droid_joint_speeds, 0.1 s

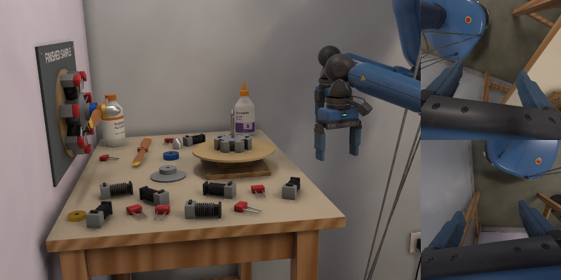R joints -7 -23 134 0 -111 -21, 280 -191 55, 0 0 -100, -48 88 0, 94. L joints -7 -23 134 0 -111 -54, 280 191 54, 0 0 -100, 87 49 0, 94. Torso joints 793. Base. Camera 391 1378 396, 19 -95 -25, -98 -18 -4

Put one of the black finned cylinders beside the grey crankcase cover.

[0.01, 0.03, -0.03, 0.00, -0.01, -0.01, 0.00, 0.01, 0.03, -0.03, 0.00, -0.01, -0.01, 0.00, 0.000, 0.010, 0.000, 0.01]
